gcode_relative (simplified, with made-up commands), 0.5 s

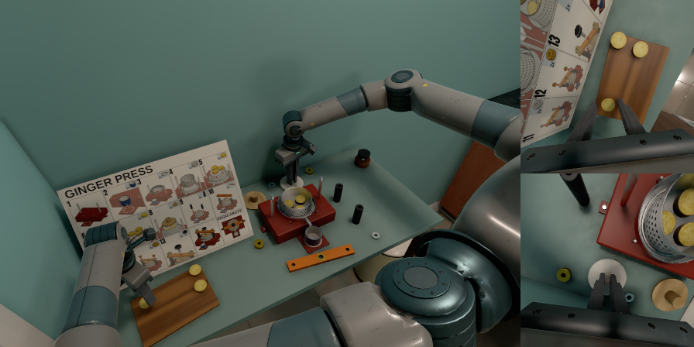R 689 -47 28, 0 0 -100, -5 100 0, 12. L 560 574 52, 0 0 -100, -94 -35 0, 48. Base. Camera 52 491 841, 62 -39 -68, -56 -83 -4

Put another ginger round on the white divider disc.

T1 G91 G1 X-35.9 Y22.6 Z95.1 A0.0 B0.0 C0.0 S9.3
